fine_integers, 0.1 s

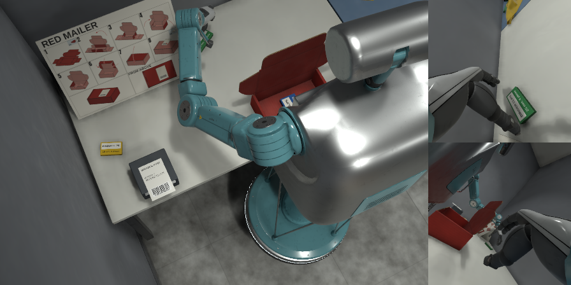R 318 -282 917, 22 73 -64, 18 62 77, 68, tips 15 5 124, 21 88 125, 4 88 125. L 625 170 859, 17 11 -98, -57 82 0, 96, tips 15 12 123, 21 -105 125, 4 -106 125. Base. Camera -187 498 2122, 31 -14 -94, -42 -91 0
31795,-28221,91703,3845,27154,12645,6826,1471,499,12422,2118,8814,12521,395,8837,12528,62546,16975,85867,-8728,28114,849,9600,1471,1227,12293,2121,-10452,12464,411,-10647,12501,0,0,0

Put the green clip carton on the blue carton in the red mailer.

31760,-28190,91745,3843,27149,12651,6836,1474,449,12421,2115,8828,12521,398,8851,12530,62781,16961,83188,-8765,28090,912,9598,1481,1260,12315,2121,-10592,12444,417,-10665,12498,5,-2,-1
